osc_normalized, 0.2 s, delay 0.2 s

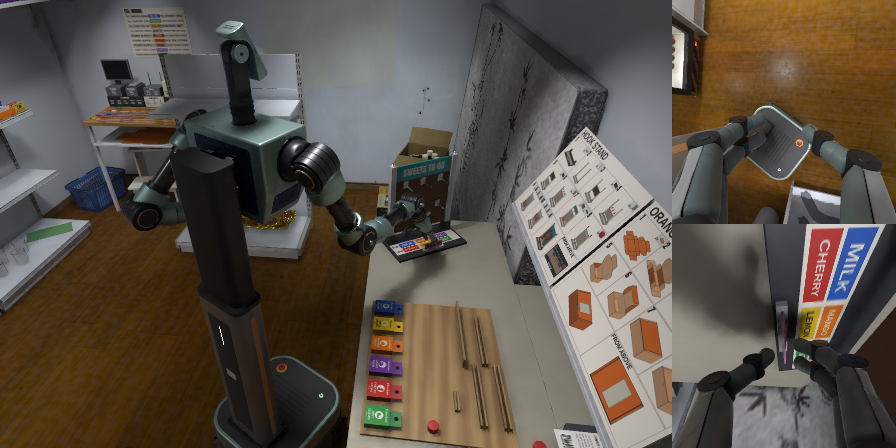R 636 -317 877, 48 -15 -87, 47 88 10, 20, tips 0 -19 146, 12 18 146, -12 18 147. L 53 293 871, -34 14 -93, 82 52 -22, 39, tips 0 29 146, 12 -28 146, -12 -28 147. Base. Camera -685 -921 1878, 65 53 -55, 62 -78 -3

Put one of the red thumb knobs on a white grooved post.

[-0.065, -0.112, 0.107, 0.020, -0.062, -0.050, 0.30, 0.000, -0.009, 0.000, 0.000, 0.000, 0.000, 0.000, 0.009, 0.000, 0.000, 0.000, 0.000, 0.000, 0.000, 0.000, 0.37, 0.000, 0.000, 0.000, 0.000, 0.000, 0.000, 0.000, 0.000, 0.000, 0.000, 0.000, 0.000]
